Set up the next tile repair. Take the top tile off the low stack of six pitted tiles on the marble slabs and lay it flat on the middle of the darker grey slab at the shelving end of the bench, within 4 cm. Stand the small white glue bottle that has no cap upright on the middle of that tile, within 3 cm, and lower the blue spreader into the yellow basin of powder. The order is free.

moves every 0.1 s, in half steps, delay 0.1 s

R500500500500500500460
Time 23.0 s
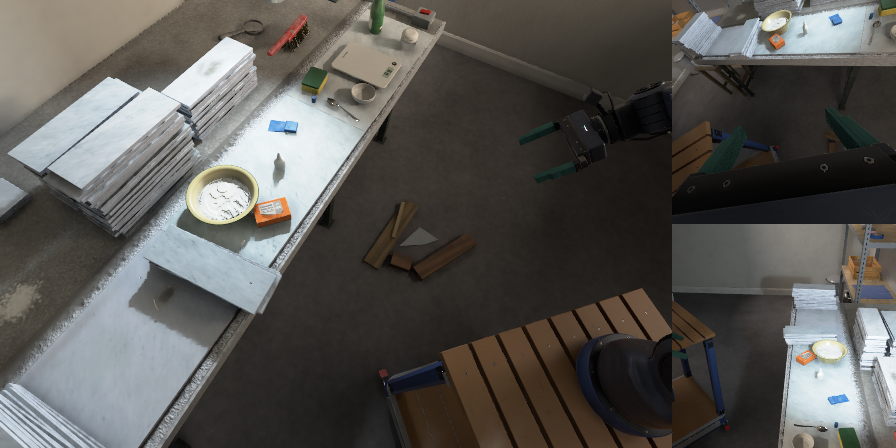C561 R619651375424564493502513599110e669516300

R493502503500500500460
R483504510500500500460
R460510524
R438516538502502499475
R413522549
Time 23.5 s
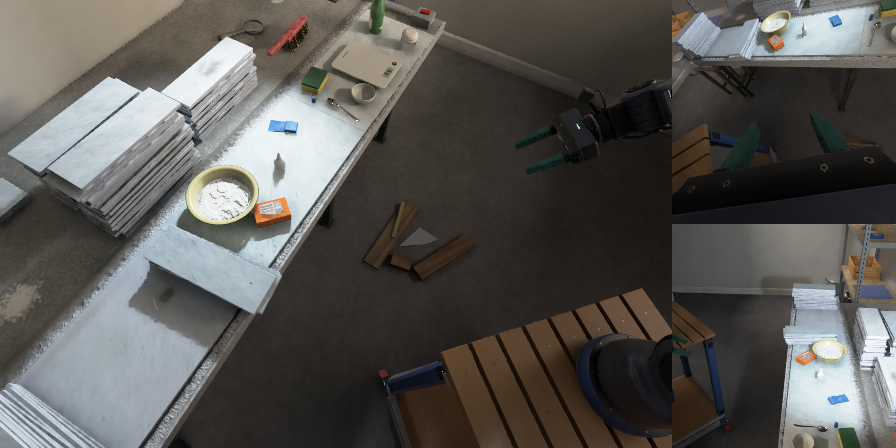C561 R613652379424565493502513599066e668517304

R398524556504502500500
R392526563
R390526564504502500500
R389528564
R389528564504502500500
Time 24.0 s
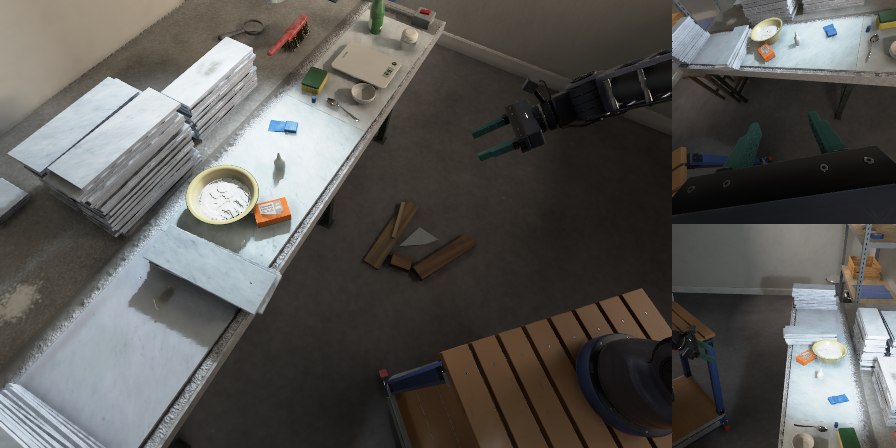C561 R590658392424565495503511599066e660523319

R389528564504502500500
R389528564
R389528564504504498500
R389528564
R389526564504504500500
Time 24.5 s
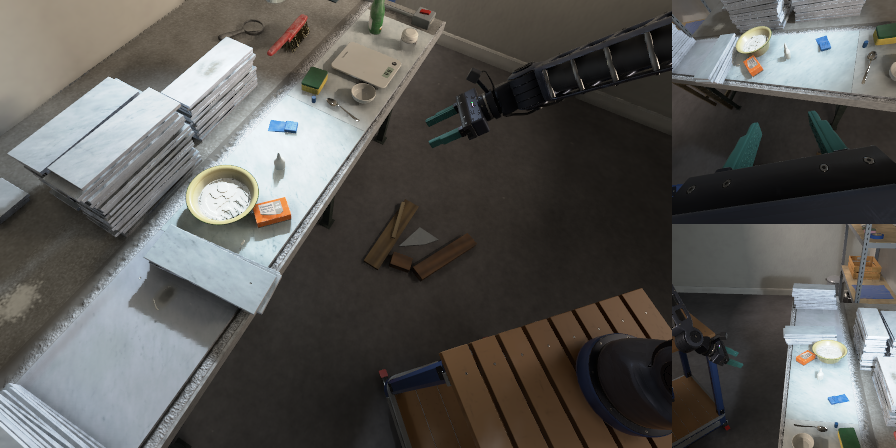C561 R565664405425566498504509600066e649532333

R389528564
R389528564504502500500
R389528564504502500500
R389526564504502500500
R389528564504502500500
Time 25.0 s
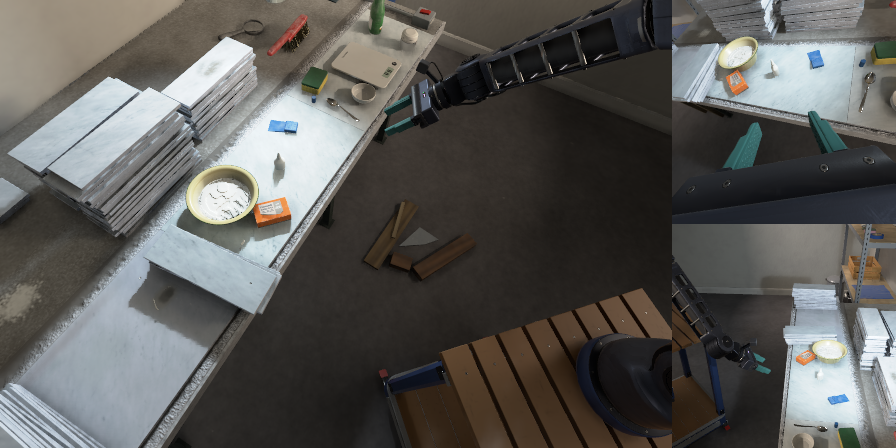C561 R540671419424566500505506600066e636545346

R389530566504502500500
R389532566504504500500
R391534565504504500500
R392538563
R392540563504502500500
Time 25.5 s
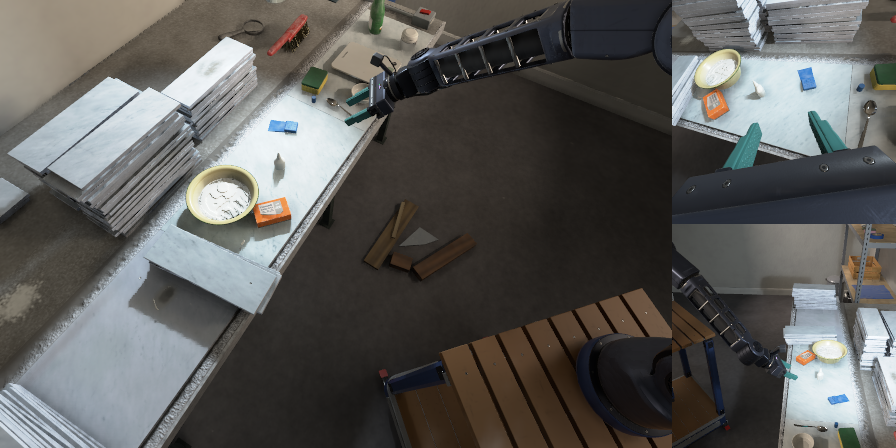C561 R515678433425566503507504600066e621560355

R392544563
R394546562504502500500
R397550563
R399550560504504500500
R406548555
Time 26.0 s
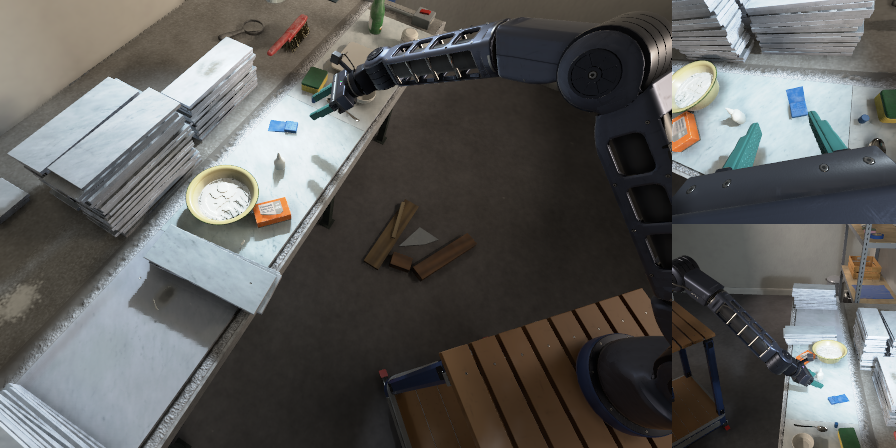C561 R492688446425566505508502600066e603582362

R424540546
R445530533
R469516520
R485506511
hold
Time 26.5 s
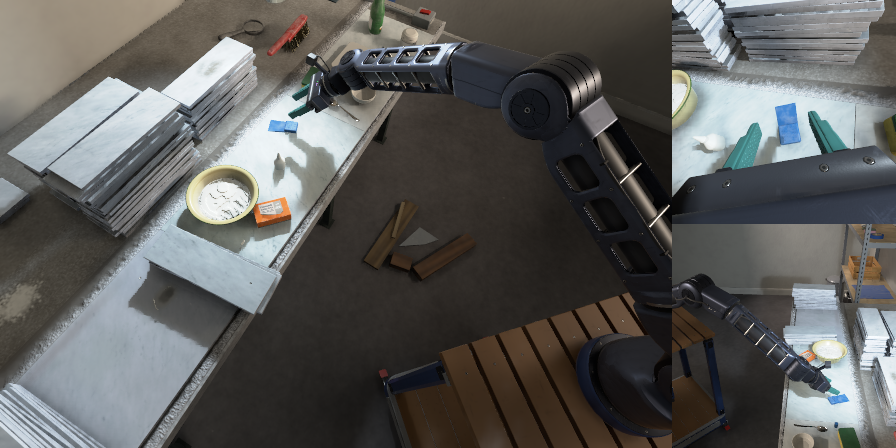C561 R480694452425566506509501600066e594596364

hold
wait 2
R502500499
R502502499502500499492
R499512498
R498524496
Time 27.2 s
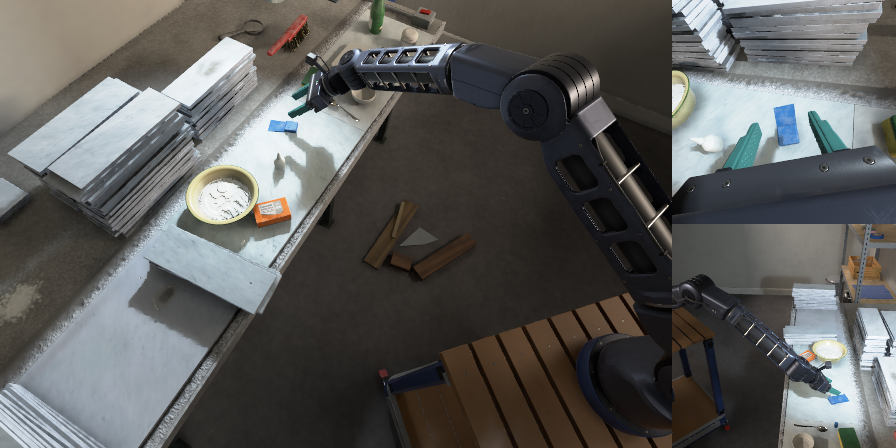C561 R480695453425566507509500600066e594597364

R498546495500502500500
R497560493
R493566494
R490560498
R489550500
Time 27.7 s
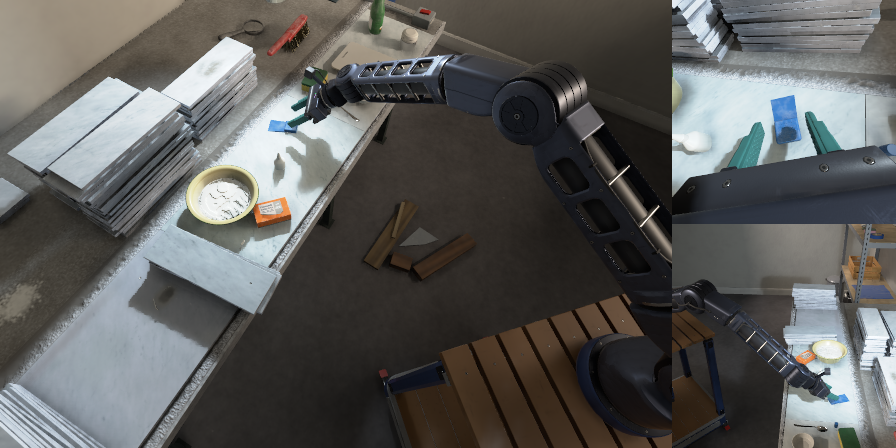C561 R479707451425566507510500600058e593604366

R489540500e486532504
R492528501
R494522501
hold
hold
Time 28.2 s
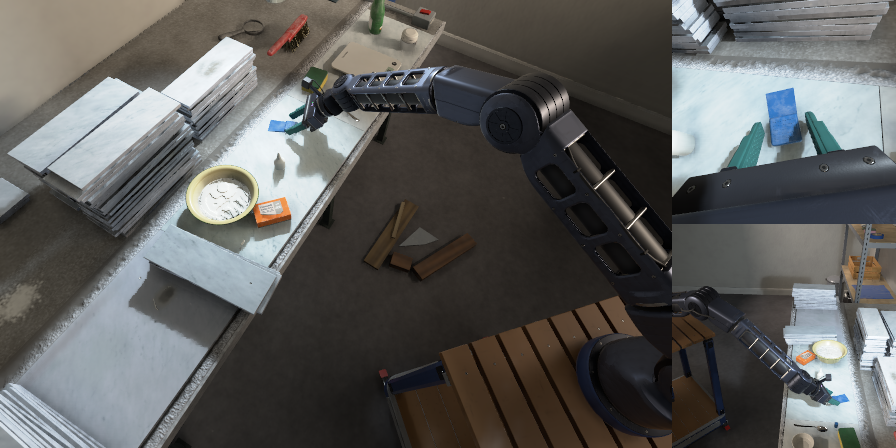C561 R477714452425566507510500600058e591609367

hold
R500500500500502500460
R500500500500502500460
R500500500500500500460
hold
hold
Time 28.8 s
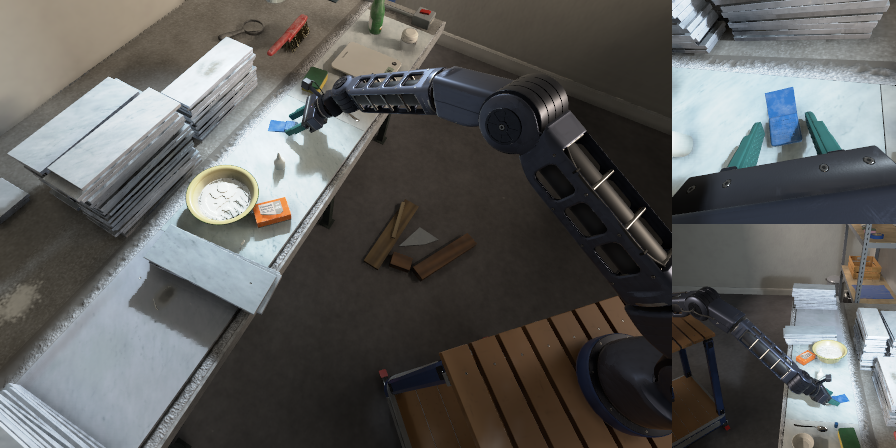C561 R477714452425566508510500599041e591609367

R500500500500500500460
hold
R500494500
R500484500
R500462500
R500438500
R500420500
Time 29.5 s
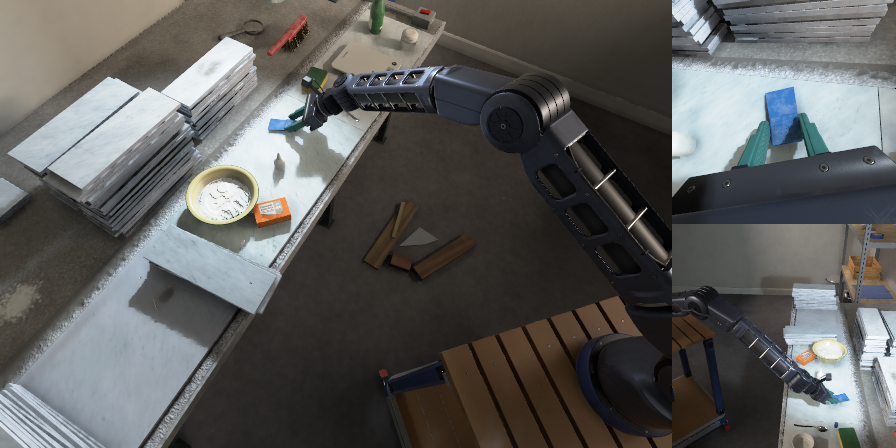C561 R477710452425566508510500599041e592606366

R500414500
R499426498
R499444498
R499466498
hold
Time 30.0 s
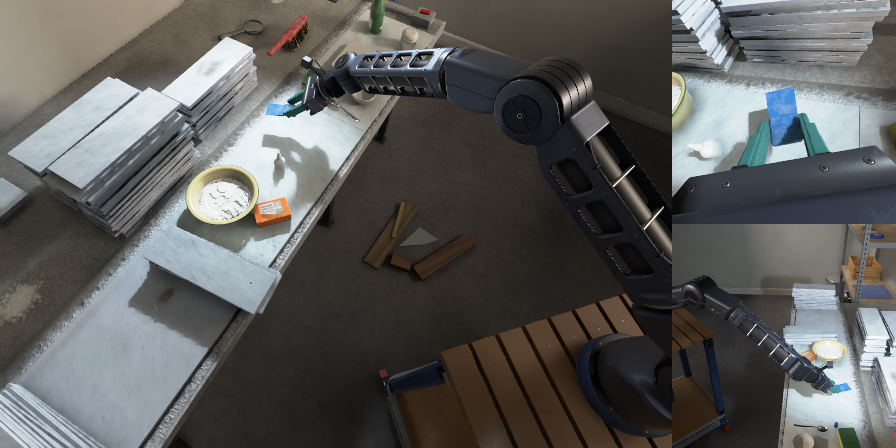C561 R477694452425566508510500599041e592597362

hold
hold
R496498491500502500500
R490496476
R476494450500506500500
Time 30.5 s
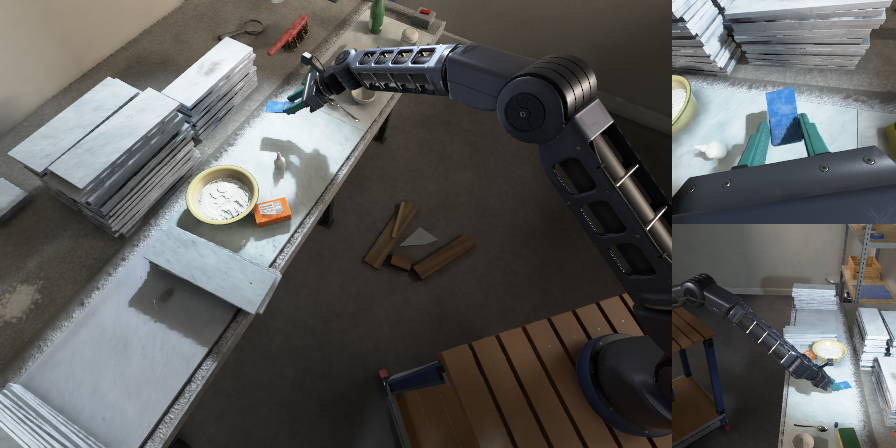C561 R477693451425566508511500599041e592595361

R466492428500508500500
R454492406500512500500
R450494395500514500500
R447496390500514500500
R446498388500514500500e477456449
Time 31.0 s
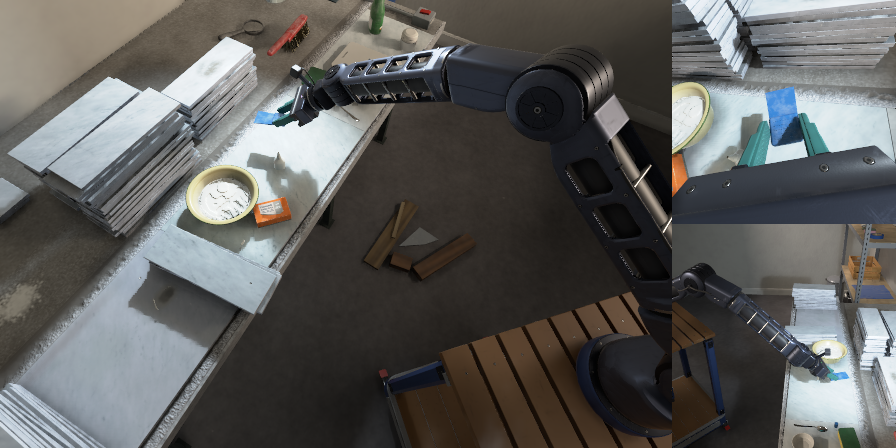C561 R468692433426565514518500598041e590585352

R447500386499514498500
R448500387499514498500
R448500387499514498500
R447500390500514500500
R450500397500512500500e532508538
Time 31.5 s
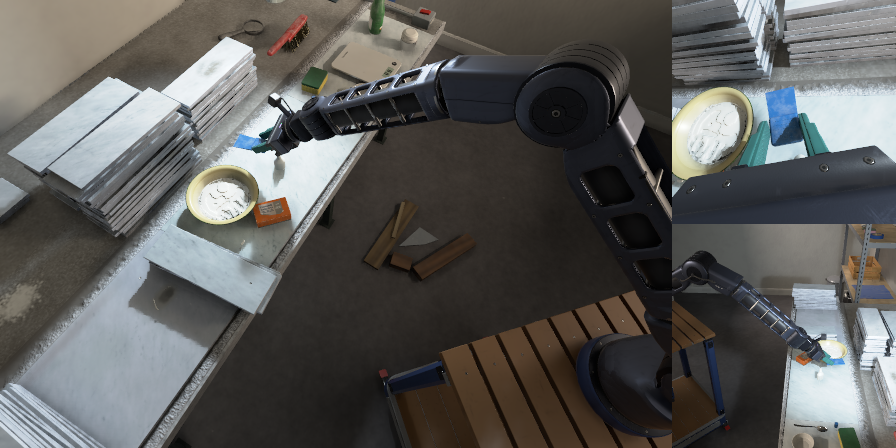C561 R457692408428566522529500596041e586578344

R459502411500512500500e542524560
R462498418498510501500e531528550
R456494410499510503500e505522522
R454504405500512500500e483520501
R456520410500510500500e472528495
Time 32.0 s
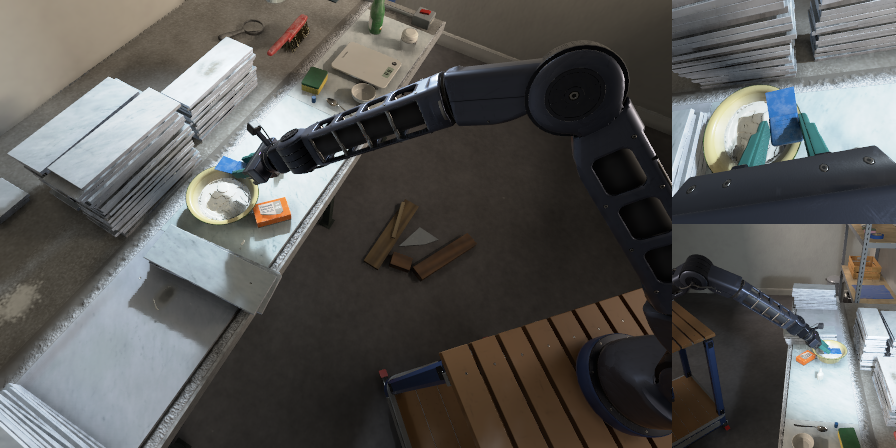C561 R448692387430566528537500593041e590583351

R467538429500508500500e471536498
R482556460
R492562482
R498554495
R499540498
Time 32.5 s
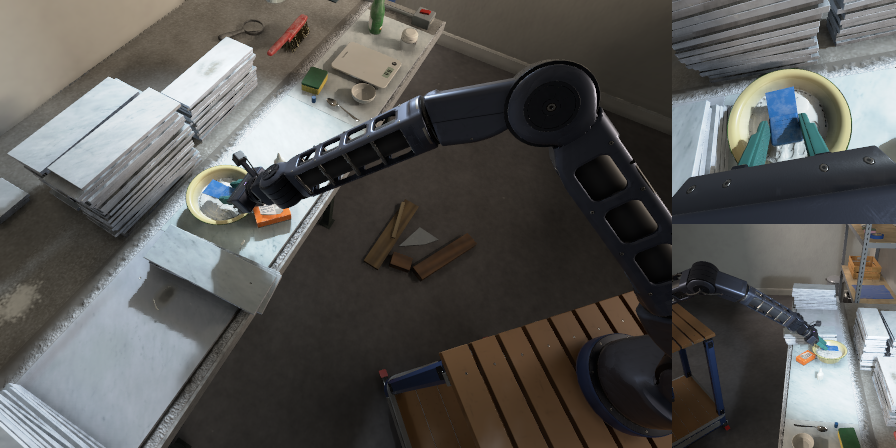C561 R443702376431566531541500591041e585592353

R501528502
R501520502500502500514
R500512500500502500512
hold
R500502500500500500500
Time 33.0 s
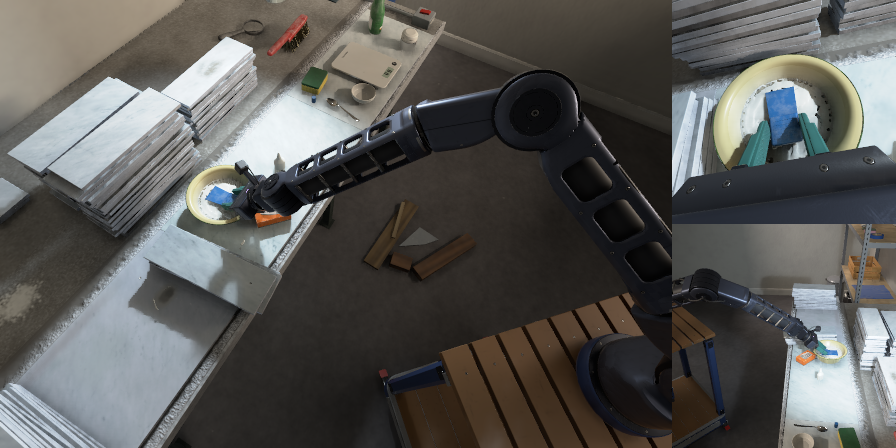C561 R442707376432566532542500591047e584596355

R500500500
hold
hold
hold
hold
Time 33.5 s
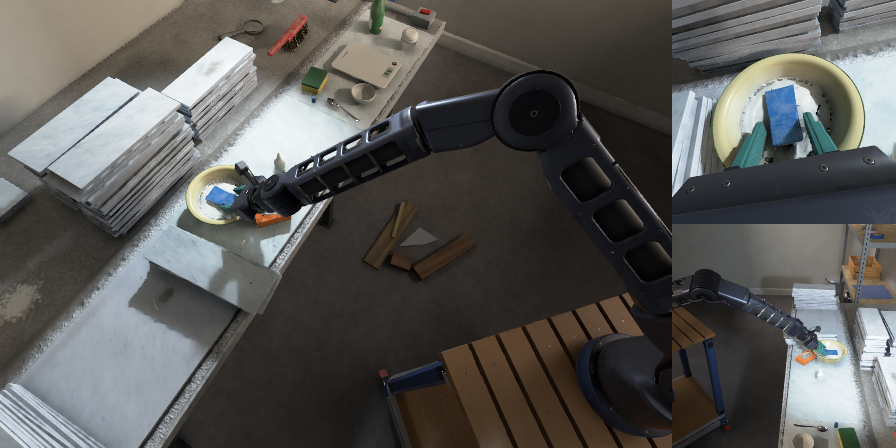C561 R442708376432566532542500591053e584596355

hold
R504486498
R505470496
R504440485
R502422469500500500540
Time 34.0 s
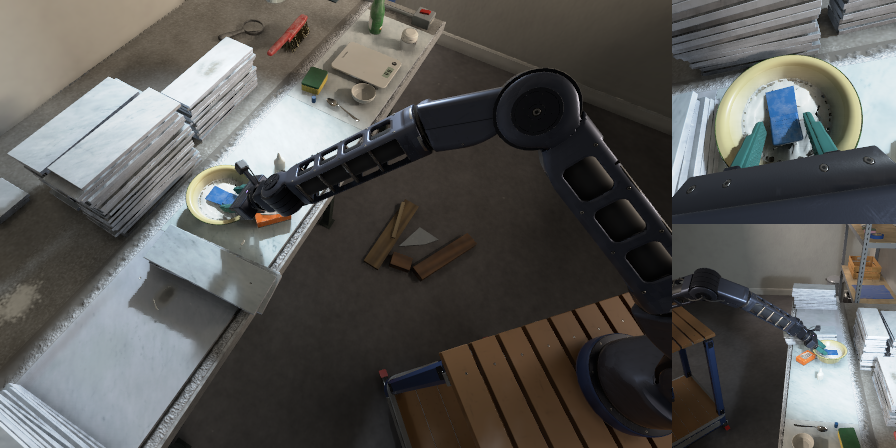C561 R443705375432566532542500591053e586592353

R496418436500500500540
R491436406499500498540
R490456382499500498540
R491470371499500498536
R493480370
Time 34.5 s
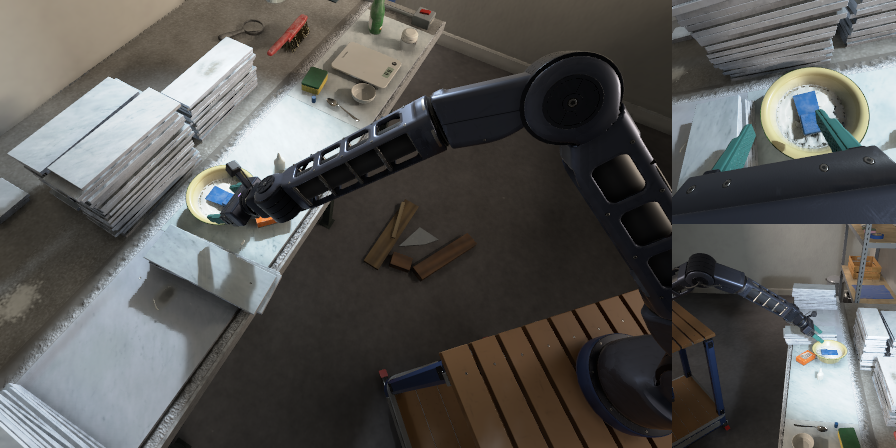C561 R442690358432566531542500591093e585579344

R492484368
R495486373
R495486384
R496490412
R497494438
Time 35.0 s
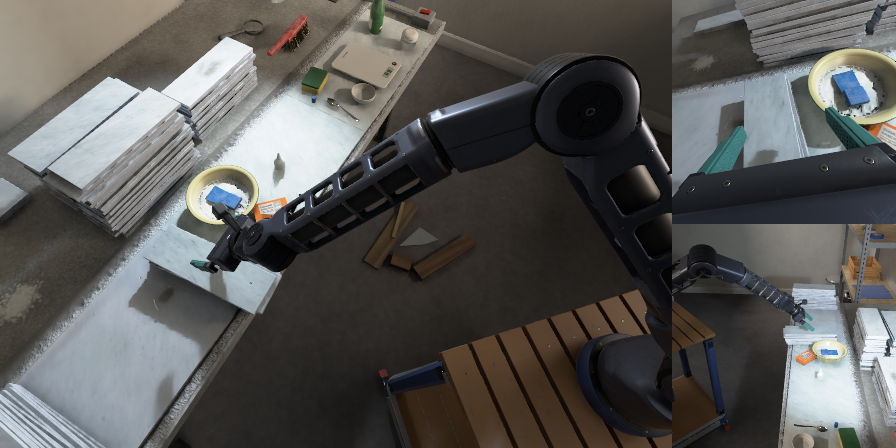C561 R441687330432566531542500591110e580575334

R500496470499500498500
hold
hold
hold
hold
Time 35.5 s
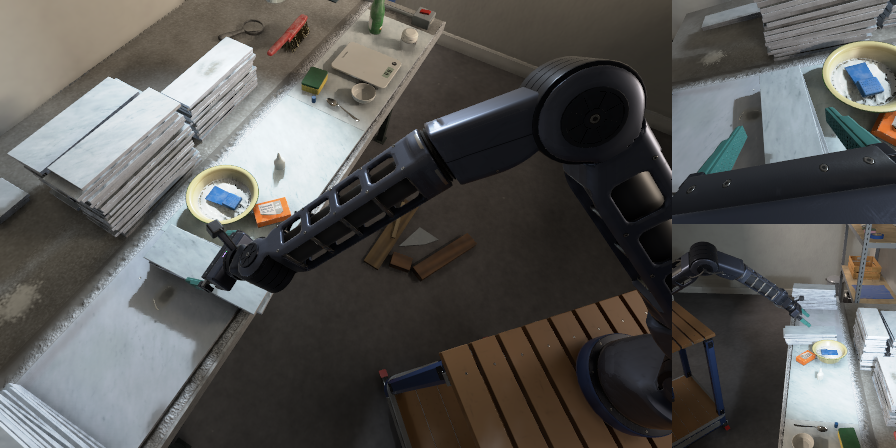C561 R441686324433567531542500591110e580574332

hold
R495510502
R489524505
R485546506
R486558508
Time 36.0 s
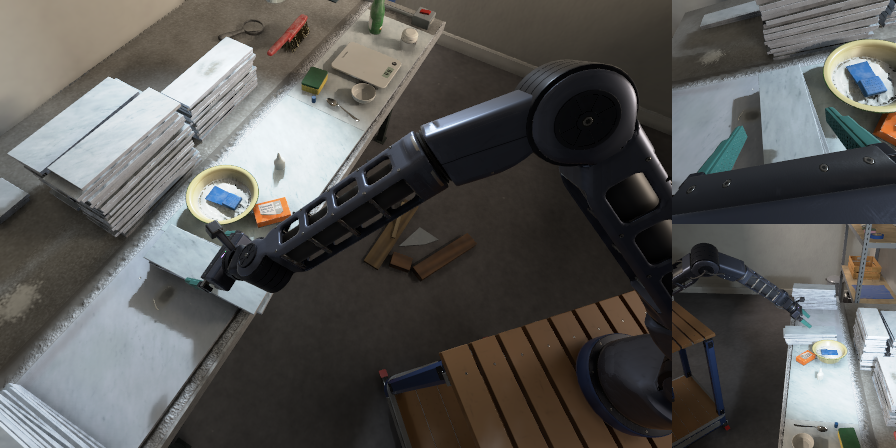C561 R440690325433567531542500591110e578577333

R492560506
R496552502
R498540501
R500530500
hold
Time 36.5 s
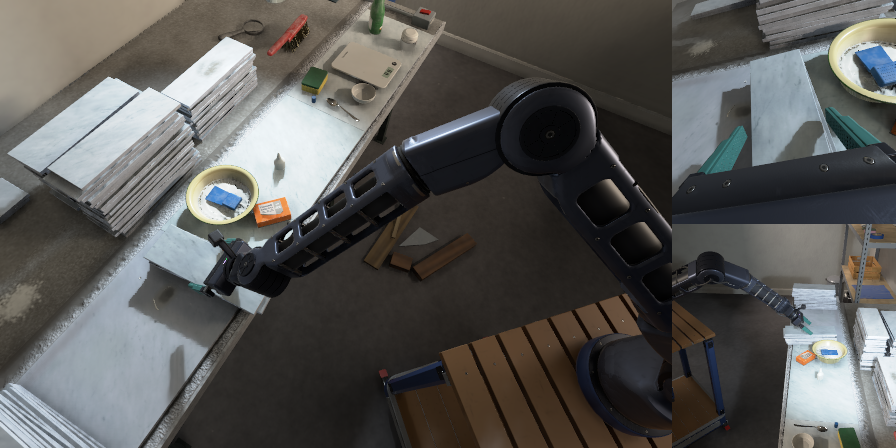C561 R438701326433567531542500591110e574585335

R500506500
hold
R500500500500502500500
hold
hold
hold
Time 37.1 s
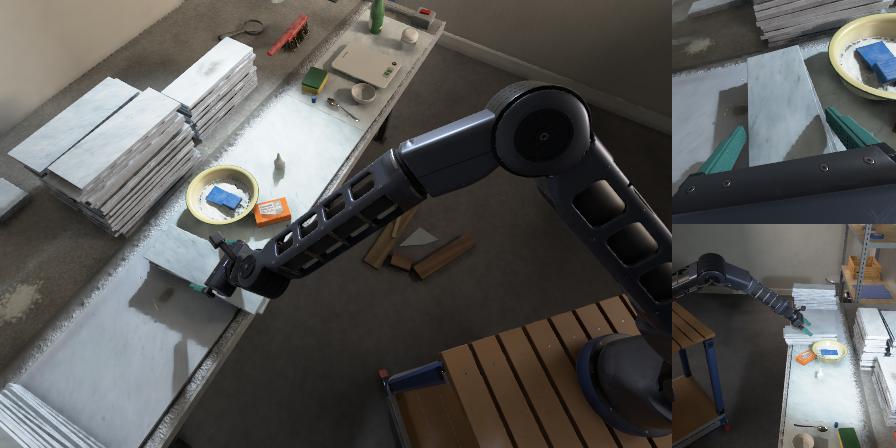C561 R438702326433567532543500590110e573586335

hold
hold
hold
hold
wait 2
R500500500500500500460
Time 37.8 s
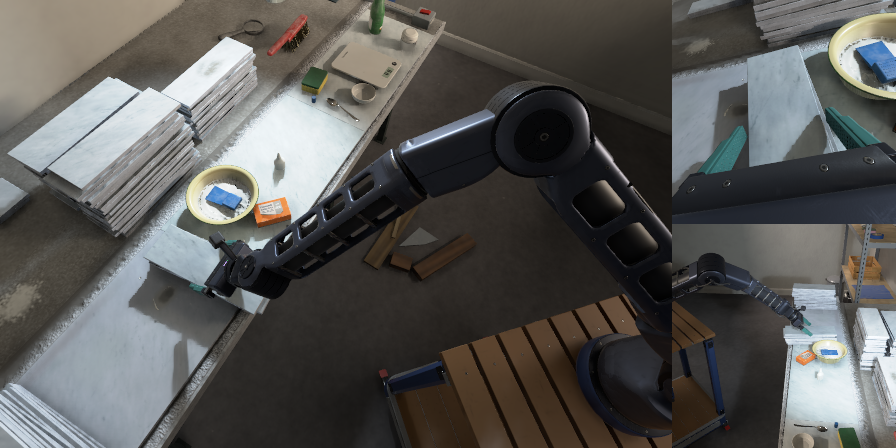C561 R438702326433567532543500590110e573586335

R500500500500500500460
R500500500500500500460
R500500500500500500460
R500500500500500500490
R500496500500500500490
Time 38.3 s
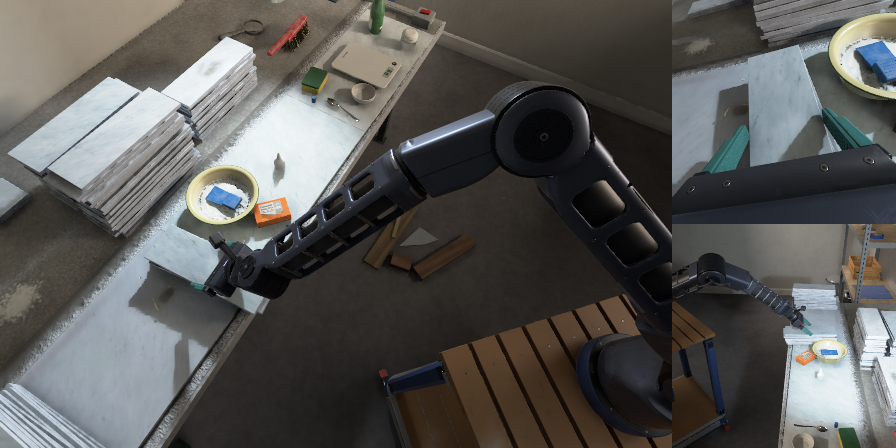C561 R438702326433567532543500590102e573586335

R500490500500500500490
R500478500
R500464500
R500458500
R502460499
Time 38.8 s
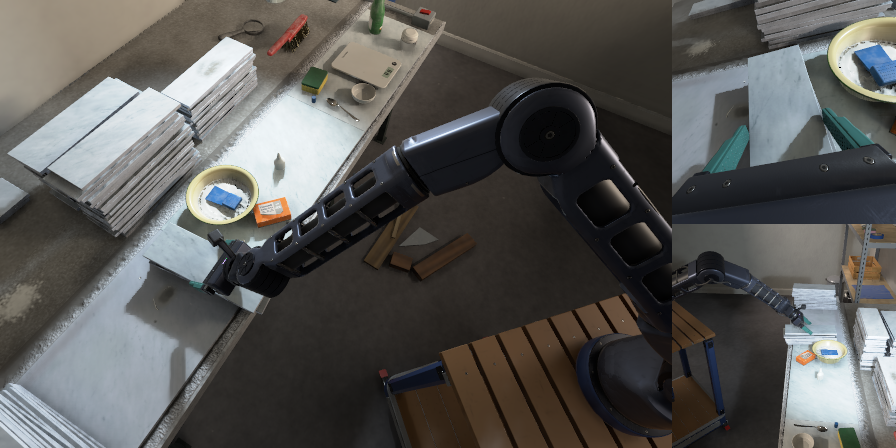C561 R438698326433567531543500590102e575583334

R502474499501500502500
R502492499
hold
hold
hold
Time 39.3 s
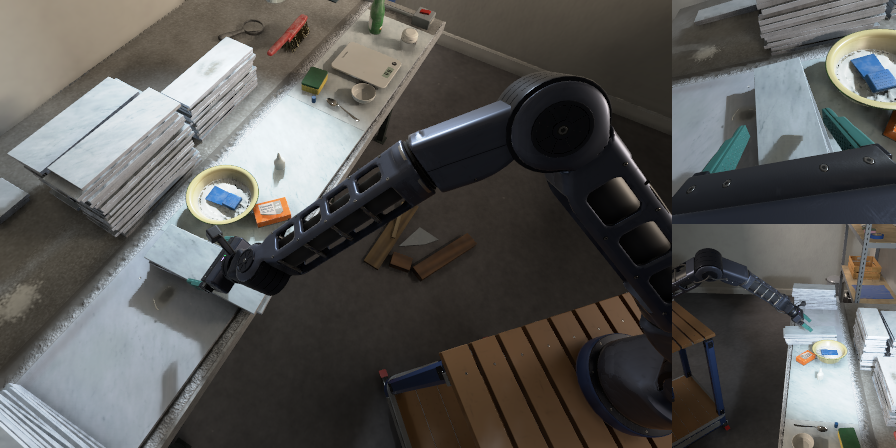C561 R439695326433567532543500590102e576581334

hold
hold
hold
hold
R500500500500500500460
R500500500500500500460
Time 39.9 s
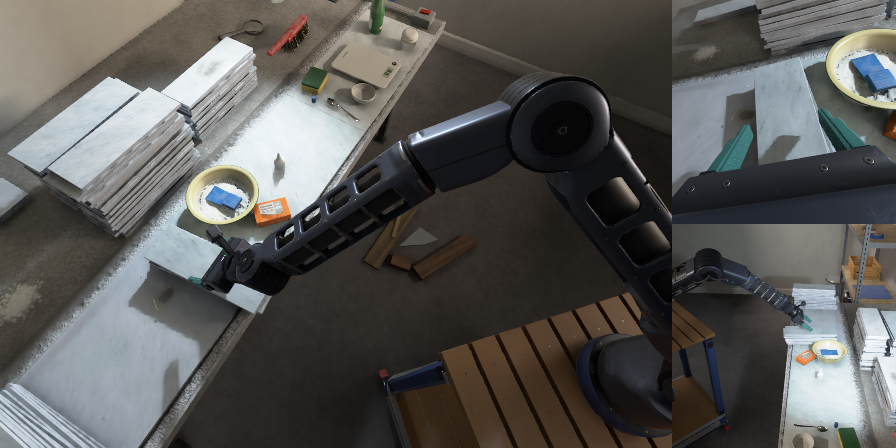C561 R439695326433567532543500590092e576581334

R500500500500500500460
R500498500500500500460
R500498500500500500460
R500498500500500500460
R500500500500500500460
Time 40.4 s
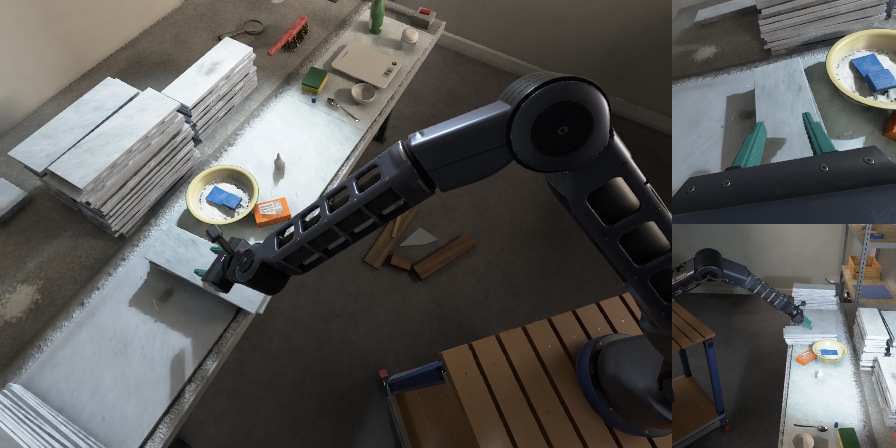C561 R439695326433567532543500590030e576581334

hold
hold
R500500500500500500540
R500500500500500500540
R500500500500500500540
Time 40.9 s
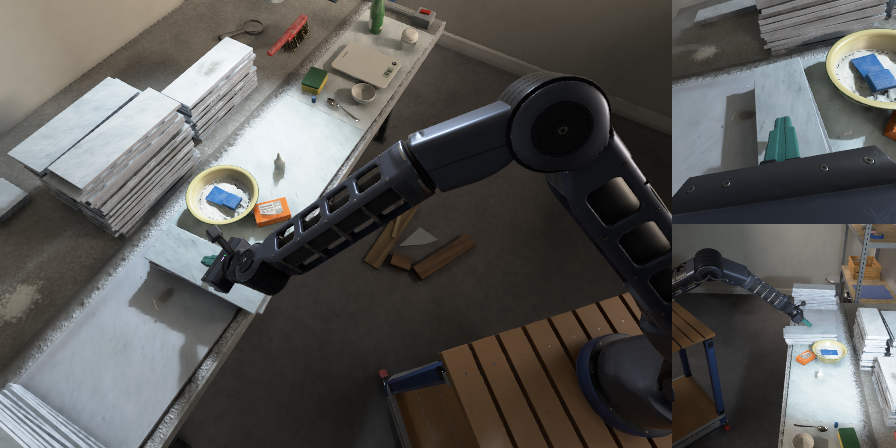C561 R439695326433567532543500590011e576581334

R500500500500500500540
R500500500500500500540
R500498500500500500540
R500498500500500500539
hold
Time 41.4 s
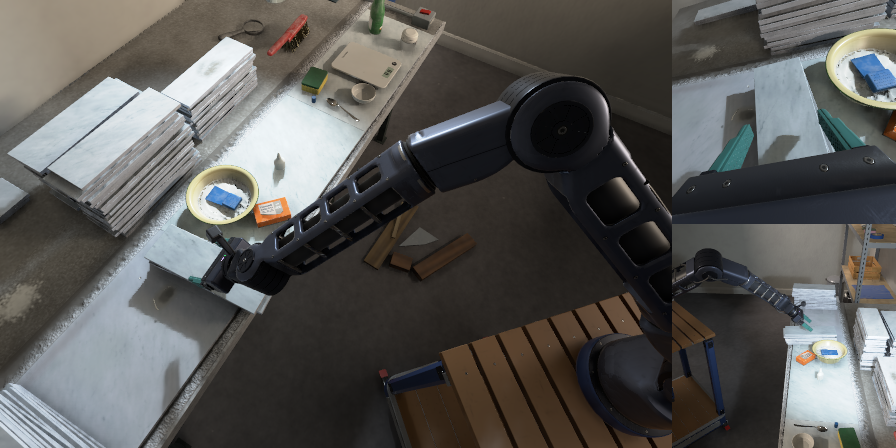C561 R439695326433567532543500590110e576581334

R500500500
hold
R498502501
R496510502
R495518502
R496526502
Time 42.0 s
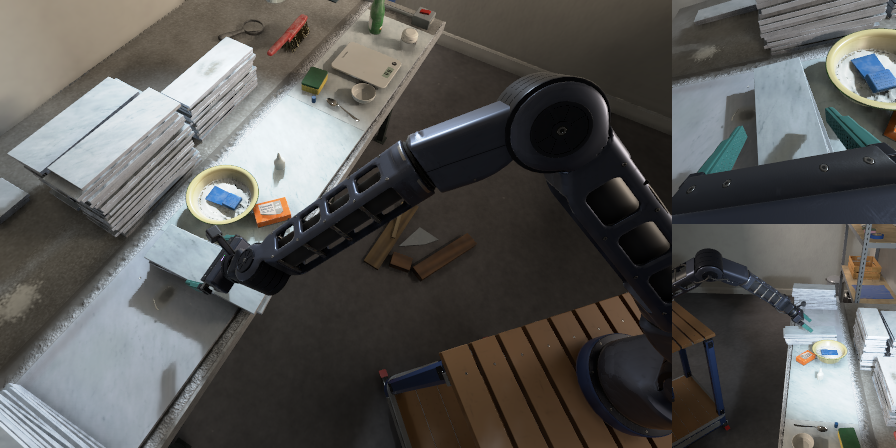C561 R438696326433567532543500590110e575582334

R498530501
R500530500
R500524500
hold
hold
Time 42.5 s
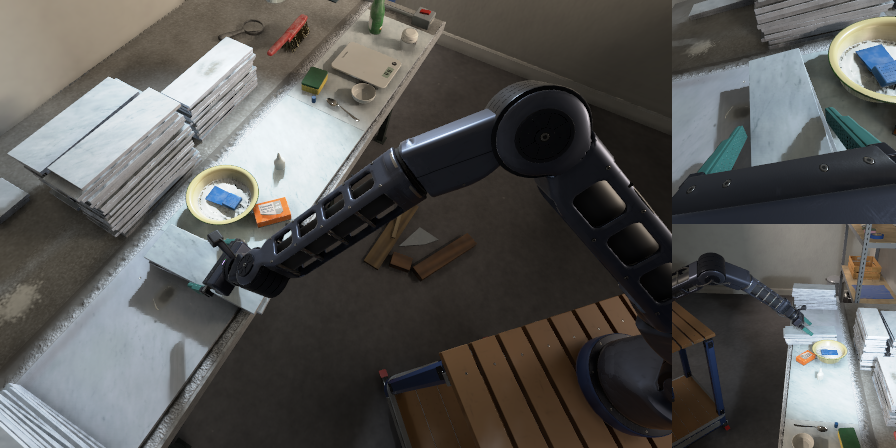C561 R438701326433567532543500590110e573586335

hold
hold
hold
hold
hold
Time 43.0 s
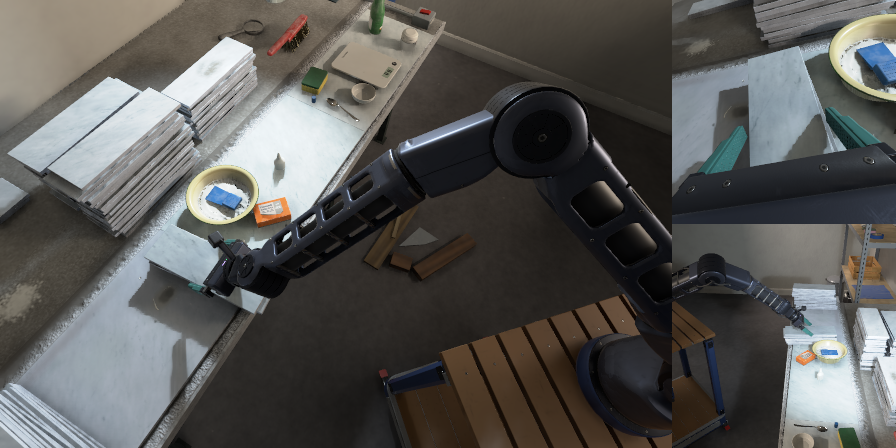C561 R438702326433567532543500590110e573586335

hold
R500500500500500500460
R500500500500500500460
R500500500500500500460
hold
R500500500500500500460
R500500500500502500490
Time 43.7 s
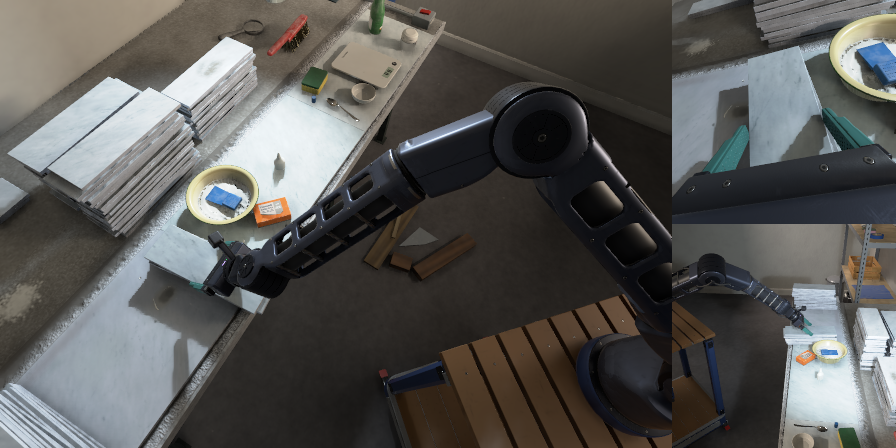C561 R438702326433567532543500590102e573586335

R500496500500502500490
R500490500500500500490
R500480500
R500466500
R500458500
R502462499
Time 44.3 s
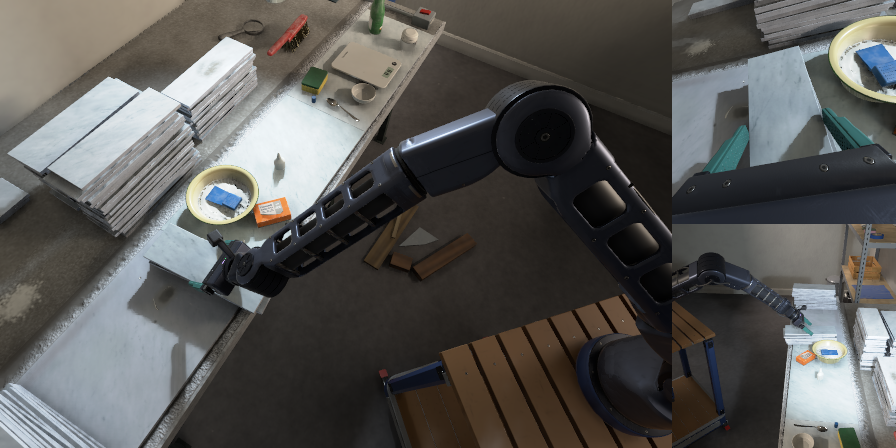C561 R438699326433567531543500590102e574584334

R502470499
hold
hold
hold
R502494499
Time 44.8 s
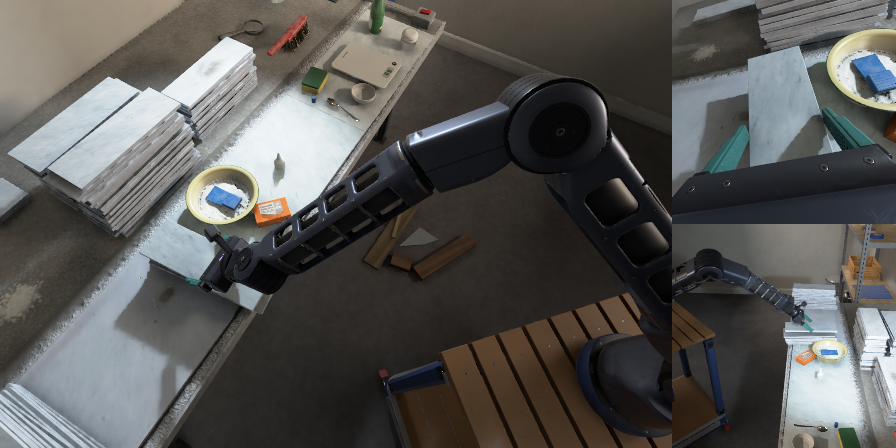C561 R438695326433567531543500590102e575581334

hold
hold
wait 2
R502494499
hold
hold
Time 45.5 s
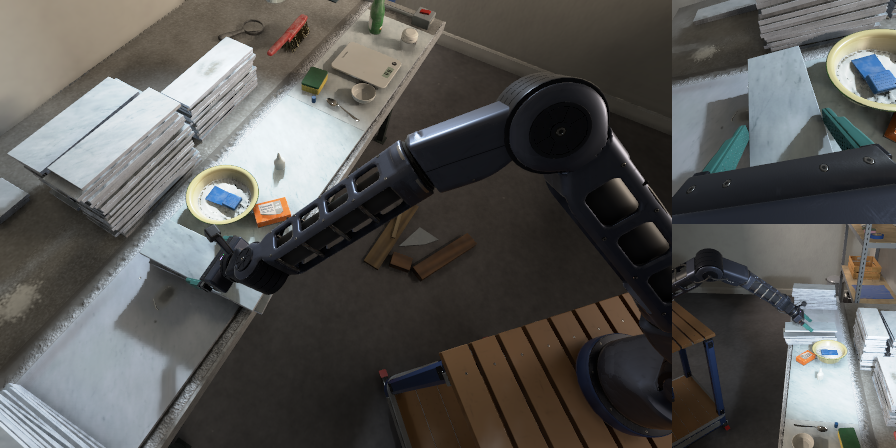C561 R438695326433567532543500590102e575581334

hold
hold
hold
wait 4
R494494492
R483494481
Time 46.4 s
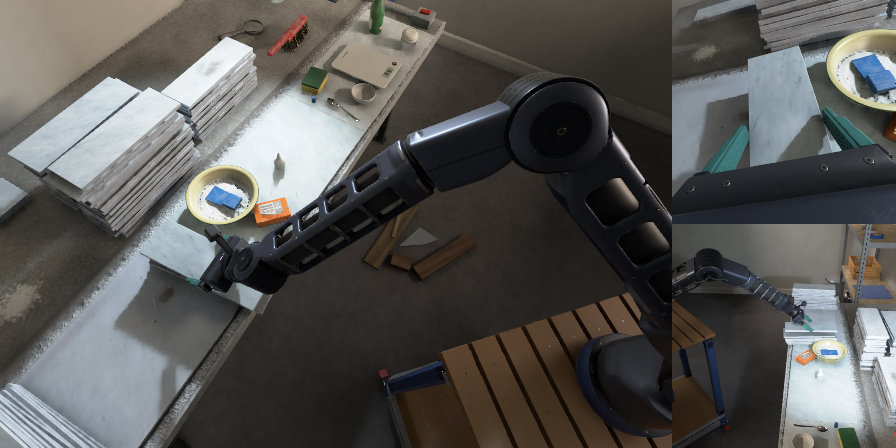C561 R438695326433567532543500590102e575581334

R464496459
R448496442
R432496425501500502500
R425496413
R420494408
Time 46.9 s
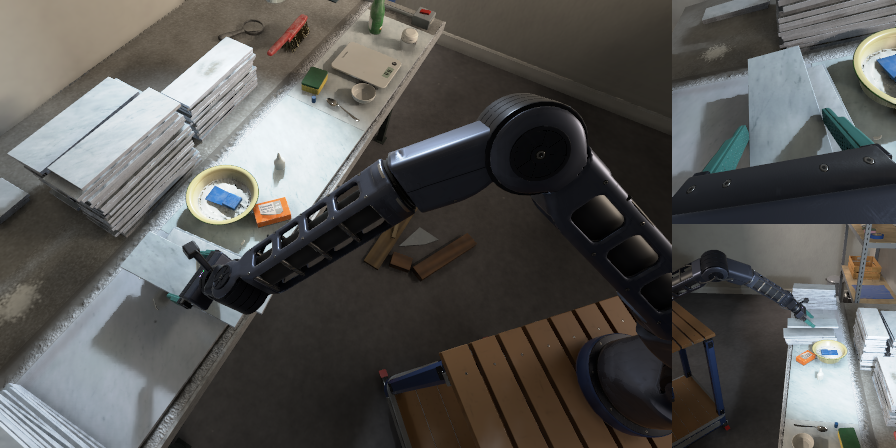C561 R426695313433567532543500590102e566587325

R418494407
R418494407501500502500
R418496407
R418496409
R421502410
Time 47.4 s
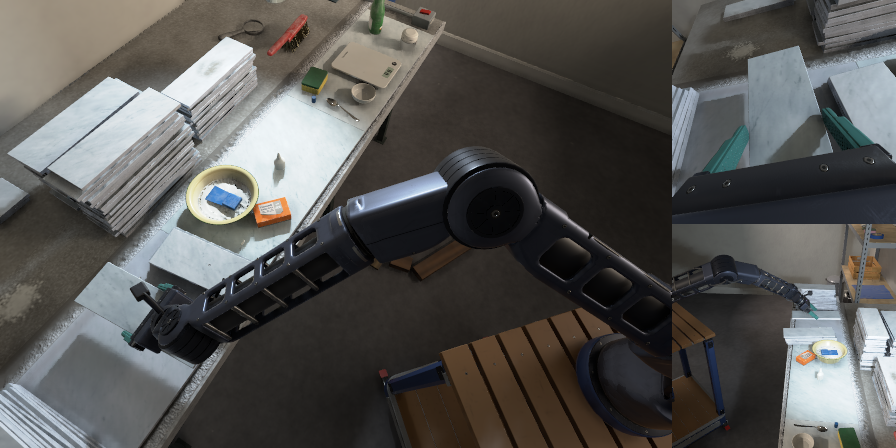C561 R408695293433567532543500590102e553598310

R430510420
R442524432
R460542454
R475558474
R490564487
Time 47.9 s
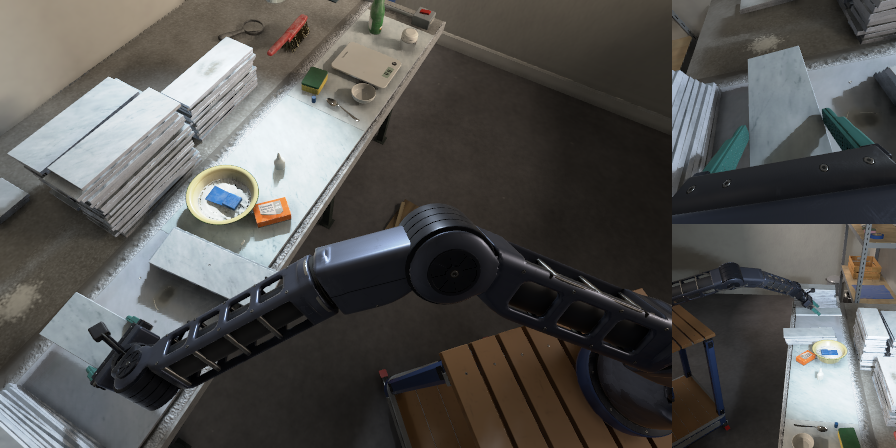C561 R396702279433567532543500590102e544612297

R497560497
R501544497
R503530501
R503518501
R501518502500500500514
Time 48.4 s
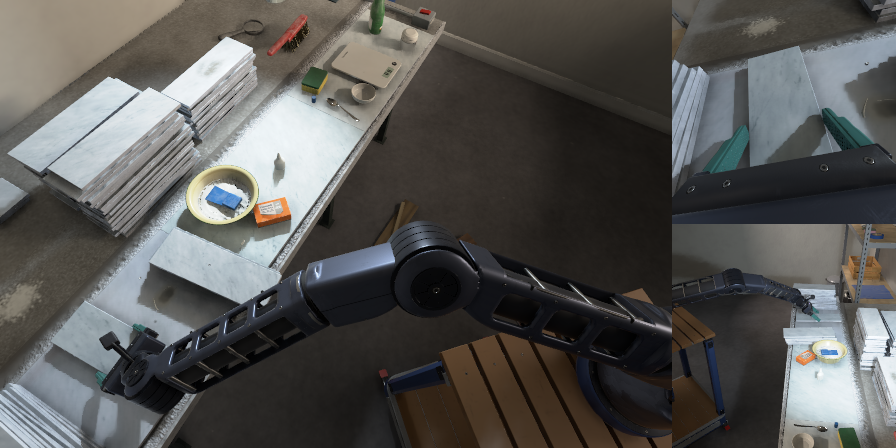C561 R396713279433567532543500590102e542619296

hold
hold
R500500500
hold
hold
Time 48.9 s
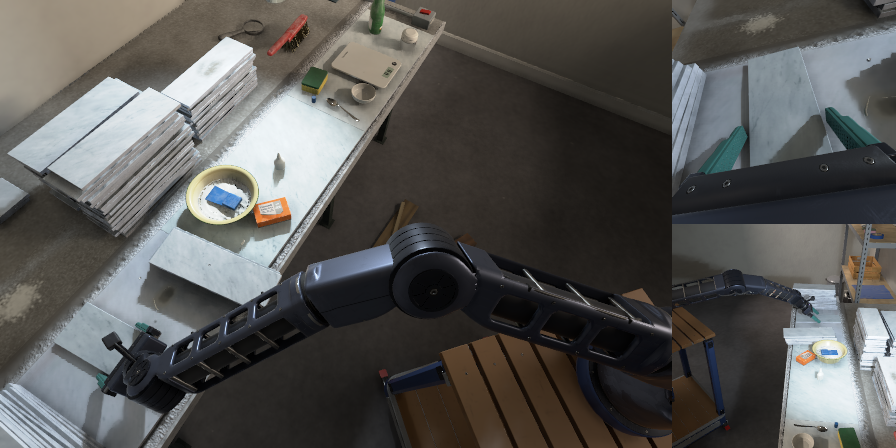C561 R396714279433567532543500590110e542620296

hold
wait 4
R500502500
hold
hold
hold
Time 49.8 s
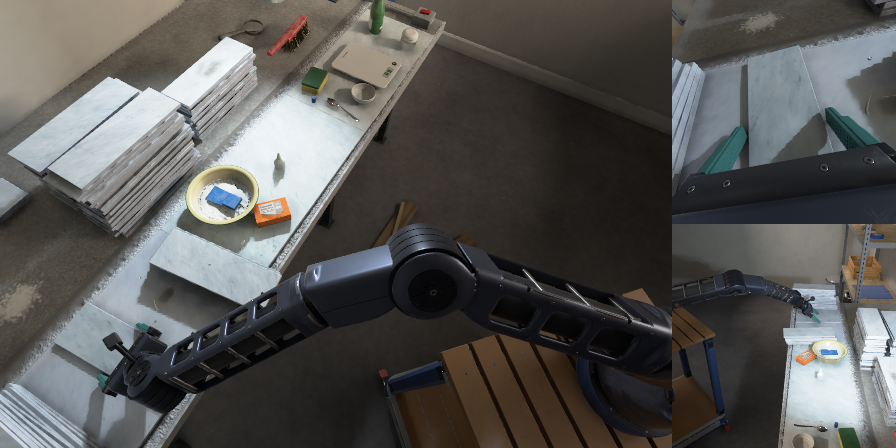C561 R396715279433567532543500590110e542620296

R504486498
R506470499
R510440507500502500500
R514418518
R524404540500504500500
R536408563500504500460
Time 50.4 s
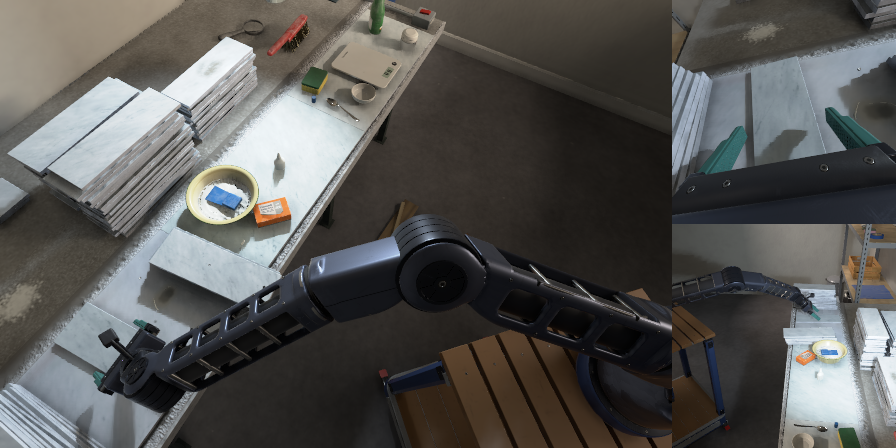C561 R398704280433566533544500590110e545610299

R551430585500504500460
R561454598500506500460
R569480607499506498500
R571492611499506498469
R574498614
